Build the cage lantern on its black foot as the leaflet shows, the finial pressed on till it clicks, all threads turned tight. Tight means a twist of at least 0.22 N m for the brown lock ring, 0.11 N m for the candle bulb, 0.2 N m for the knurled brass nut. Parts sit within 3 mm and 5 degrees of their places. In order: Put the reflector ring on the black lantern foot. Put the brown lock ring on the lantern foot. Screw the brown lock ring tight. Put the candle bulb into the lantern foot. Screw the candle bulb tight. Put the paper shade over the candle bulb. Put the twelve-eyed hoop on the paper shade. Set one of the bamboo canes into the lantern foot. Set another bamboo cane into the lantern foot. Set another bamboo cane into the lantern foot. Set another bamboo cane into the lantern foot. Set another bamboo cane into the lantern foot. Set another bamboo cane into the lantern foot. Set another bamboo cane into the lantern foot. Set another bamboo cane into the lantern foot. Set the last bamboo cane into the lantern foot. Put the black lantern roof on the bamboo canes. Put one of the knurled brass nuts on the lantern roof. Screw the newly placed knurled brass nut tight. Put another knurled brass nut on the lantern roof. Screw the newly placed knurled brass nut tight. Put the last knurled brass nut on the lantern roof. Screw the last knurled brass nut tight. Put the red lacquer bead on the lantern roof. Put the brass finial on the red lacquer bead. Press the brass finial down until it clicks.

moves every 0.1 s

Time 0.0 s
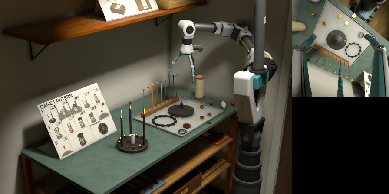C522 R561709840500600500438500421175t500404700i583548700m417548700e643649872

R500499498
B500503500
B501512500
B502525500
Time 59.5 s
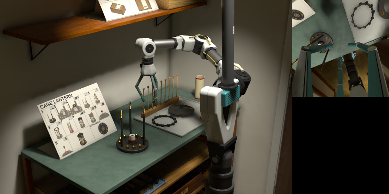C522 R509718772508600496599492492060t500464699i532518700m468518700e581655817

R556520555498501494500
R556519554498500495500
R557519553498500495500
R557519553498500494500
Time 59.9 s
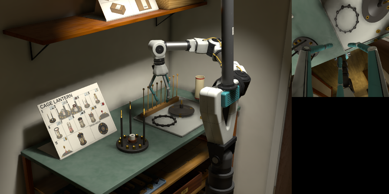C522 R528725790513599493599486492060t500464699i532518700m468518700e602661824

R558519552498500494500e560518507
R558519552498500494500e560517503
R559519551498500495500e558516500
R560519551498500495500e555516497
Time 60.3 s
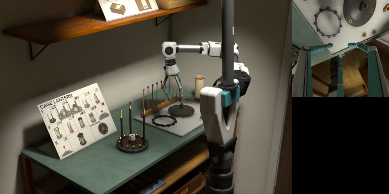C522 R548732807519598490598480492060t500464699i532518700m468518700e622667825

R560519551498500494500e554514494
R560519551498500494500
R560518550498500494500
R560519550498500495500
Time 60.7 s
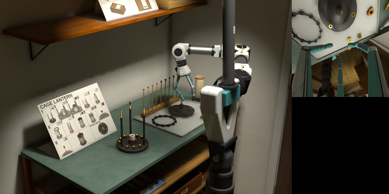C522 R568738824525596486596474493060t500464699i532518700m468518700e639671823

R560519551499500495500
R560519551499500495500
R561518550499500494500
R560518550498500495500
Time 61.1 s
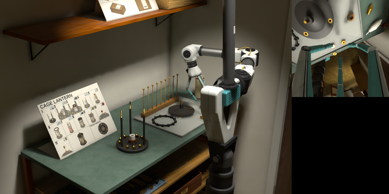C522 R589745841530594484595469493060t500464699i532518700m468518700e650675820

R560519550498500494500
R560519550499500495500
R559518549499500495500
R557517547499500495500
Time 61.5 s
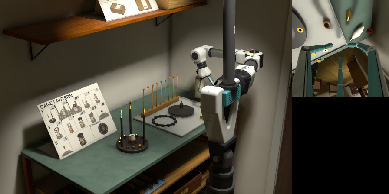C522 R607751855535592481593464494060t500464699i532518700m468518700e655677817

R550515541499500495500
R542512534499500496500
R531508525
R521505516500499498500
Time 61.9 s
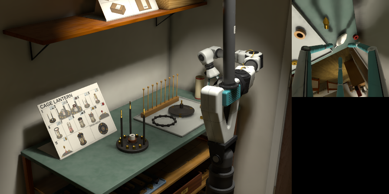C522 R624756870539590478591459495060t500464699i532518700m468518700e655678818

R512502508
hold
R501499500
hold
hold
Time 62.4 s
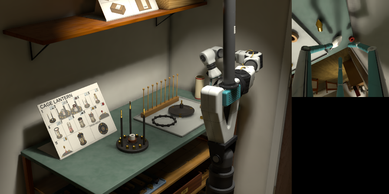C522 R628757872540589479591458495060t500464699i532518700m468518700e654678818

R499506497501500500500
R498513495501499500500
R499520495
R499523496
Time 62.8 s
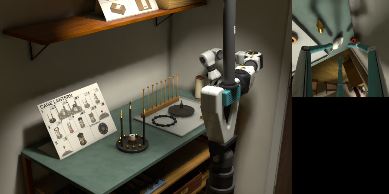C522 R627761872541589480591458496060t500464699i532518700m468518700e654679818

R500521497
R500518498
R500511498
hold
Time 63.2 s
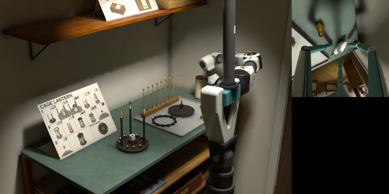C522 R627768871541589480590458496060t500464699i532518700m468518700e653680818

hold
hold
Rt500502501i497499500m503499500
Rt500504501i495498500m505498500
Rt500504500i495498500
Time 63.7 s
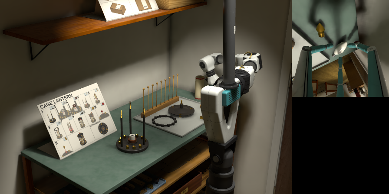C522 R627768871541589480591458496055t500466700i529517700m471517700e653680818

Rt500506500i495497500m504497500
Rt500506500i495497500m504497500
Rt500505500i495497500m504497500
Rt500506500i495497500m505498500
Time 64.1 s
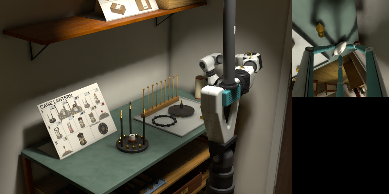C522 R627768871541589480591458496041t500473700i523514700m476514700e653680818

Rt500506500i495497500m505498500
Rt500505500i495497500m505498500
Rt500501500i499499500m500499500
Rt500505498i494496498m505496498
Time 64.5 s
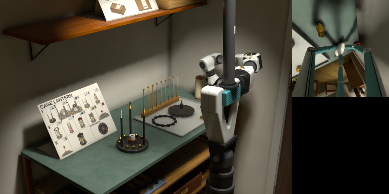C522 R627768871541589480591458496034t500477700i520512700m480513700e653680818

Rt500509497i489493496m510493496
Ri489493496m511493496
R500499499m509493497
Ri491493497
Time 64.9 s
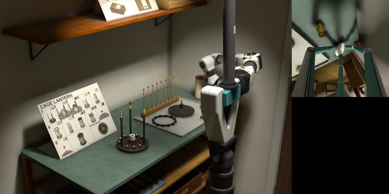C522 R627768871541589480591458496030t500478699i518511699m482512699e653680818

Ri492493497m507493498
R501500498m507492498
hold
hold
R501501498
hold
R501502498i492492497m506491498
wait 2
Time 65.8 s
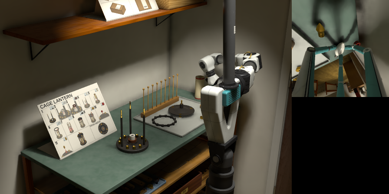C522 R627768871541589480591458496030t500478699i518511699m482513699e653680818

hold
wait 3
R501490498502500500500t500509498i493492497m505490498
R500479497505500500500
R496466494516501501500
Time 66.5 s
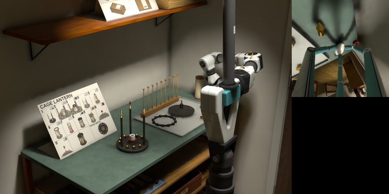C522 R627766871541589481591458495029t500478699i517511699m482509699e655680818

R491459489528502502500
R482459485540503503500i493491497m504497499
R474464483546504504500
R464475481549504506500
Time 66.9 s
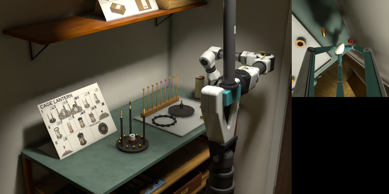C522 R623754870539591515591465478028t500478699i518511699m482508698e669678810

R456485480549503508500i494490497m505498499
R450496478549502509500
R446503478547501510500
R448507480543501510500
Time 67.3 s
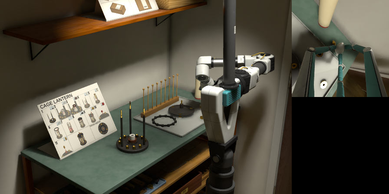C522 R605751867533568565592493461028t500478699i519510699m484509698e669679810

R454508483536500510500
R467506487527500508500i492491497m502497499e460505521
R477504490519499506500e469505514
R488501495511500503500
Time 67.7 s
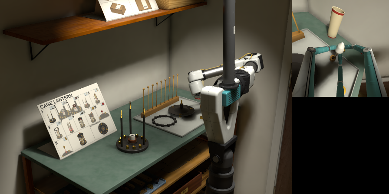C522 R594752865528549582592511462028t500478699i519510699m483509698e655681817

R495500497
R499499498502500501500
hold
hold
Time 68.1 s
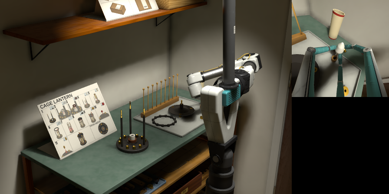C522 R592752864527545585592514463028t500478699i519510699m483509698e653681818

R500498499
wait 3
R500497499
hold
hold
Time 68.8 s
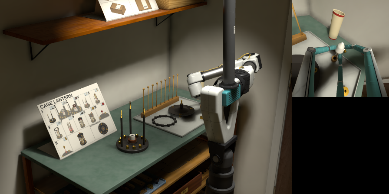C522 R592751865527545585592514463028t500478699i519510699m483509698e653681818

Ri491491497m501497500
hold
hold
R500497498496501502500
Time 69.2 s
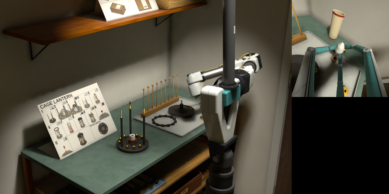C522 R592751865527545585592514463029t500478699i519510699m483509699e653681818

R499496497492501504500
R499495497489501506500
R498495497489501506500
R498496498492501504500
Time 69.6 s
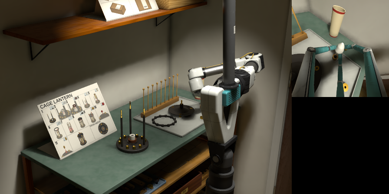C522 R592751864526555579590515460029t500478699i519510699m483509699e657680817

R499499498
R499501498498500501500
R500502498m502498499
hold
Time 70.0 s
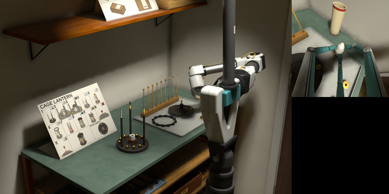C522 R591752863525559577590515459029t500478699i519510699m483509699e658680816

R501500499
hold
hold
hold
R499501498
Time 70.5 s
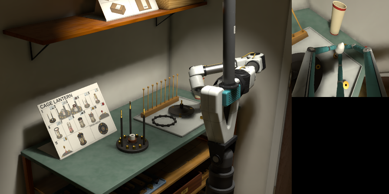C522 R592752863525559577590516459028t500478699i519510699m483509699e658680816

R499504498
R499507498
R499508499
R500509499
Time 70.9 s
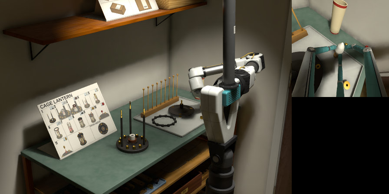C522 R591755863525559577590515459028t500478699i519510699m483509699e657680817

R500509499
R500507498
hold
hold
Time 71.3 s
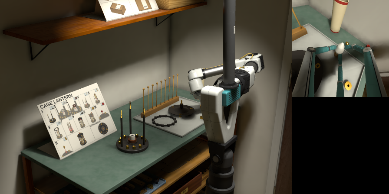C522 R591757863525559577590515459028t500478699i519510699m483509699e656681817

hold
Rm502499499
hold
Rt500505499i496496499m501499500
Rt500499500i499500500m500499500
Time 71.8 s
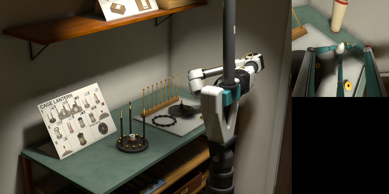C522 R591757863525559577590516459028t500478699i519510699m483510698e656681817

Ri501500500m499500500
Rt500498500i502500500m498501500
Rt500498500i502501500m498501500
Rt500497500i502501500m497502500
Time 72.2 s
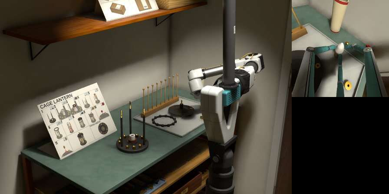C522 R591757863525559577590516459033t500476700i521511700m481510699e656681817

Rt500492500i507504500m492505501
Rt500490500i509506500m490507501
hold
Rm496503500
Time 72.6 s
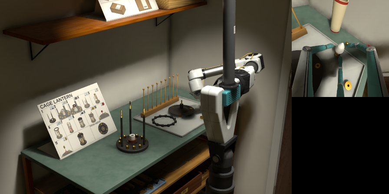C522 R591757863525559577590516459055t500465700i529517700m471517700e656681817

Rm498501500
hold
R500498500496500501500
R501498501490500503500
R502497504481500505500
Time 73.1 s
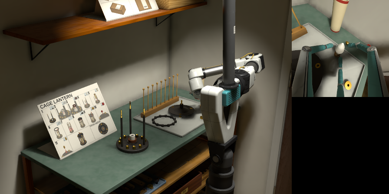C522 R591757863524562574590515458057t500465700i530517700m470518700e657681816

R502496506472500508500
R502495509465500511500
R502495511460500513500
R501496512459500514500
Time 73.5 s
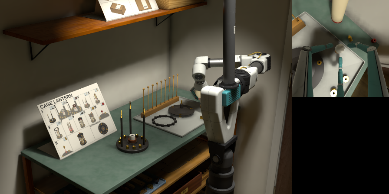C522 R592759864519583553589509454057t500465700i530517700m470518700e665679812

R500497511460500514500
R500497510466500513500
R500497507473500511500
R500497504482500507500
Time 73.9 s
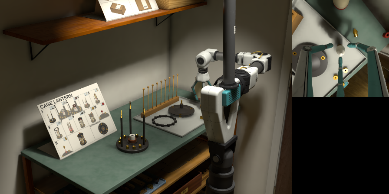C522 R591759866503600509587501452057t500465700i530517700m470518700e665679812

R500498501
hold
hold
hold
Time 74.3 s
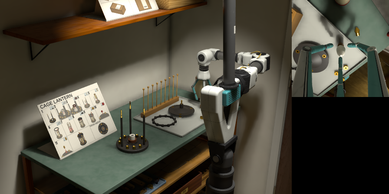C522 R591759866500600500587500452057t500465700i530517700m470518700e664679813

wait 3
R500499498
R501500498
hold
R501499498
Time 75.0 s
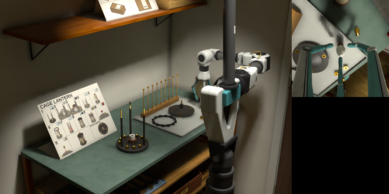C522 R591760866500600500587500451057t500465700i530517700m470518700e664679813

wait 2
R500498499t500505500i495497500m505497500
R500498500
Rt500505500i495497500m505497500
Rt500505500i495497500m505497500
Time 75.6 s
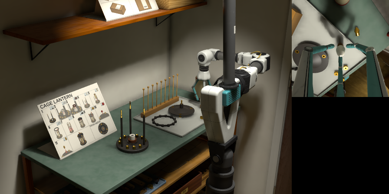C522 R591759866500600500587500451046t500470700i526515700m475515700e664679813

Rt500505500i495497500m505497500
Rt500505500i495497500m505497500
Rt500505500i495497500m505497500
Rt500505500i495497500m505497500
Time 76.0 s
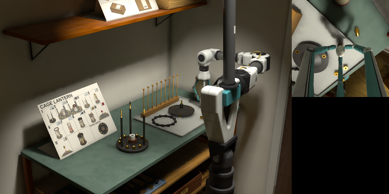C522 R591759866500600500587500451032t500477700i519511700m481511700e664679813

Rt500505500i495497500m505497500
Rt500503499i495497498m504497498
Rt500507497i490494496m509494496
Rt500508497i488493496m511494496
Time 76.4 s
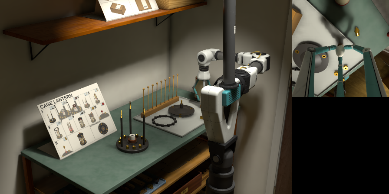C522 R591759866500600500587500451028t500478699i517510700m482510699e664679813

Ri490494496
hold
hold
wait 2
R501497498
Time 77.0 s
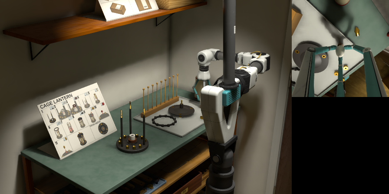C522 R591759866500600500587500451028t500479699i517510699m483510699e664679813

R501488498
R500476497
R495466492
R488462483500499500500
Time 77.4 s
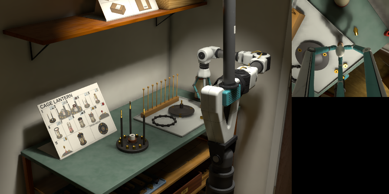C522 R592755866500600501587500451028t500479699i517510699m483510699e664678813

R477468468
R466475455500498500500
R459481445
R455483440500498500500
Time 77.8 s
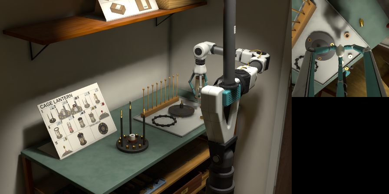C522 R582745854500600501588500453028t500479699i517510699m483510699e662677814

R455484438499498500500
R454484437499498500500e475492513
R455484437499498500500e468489514
R454483438e464487514
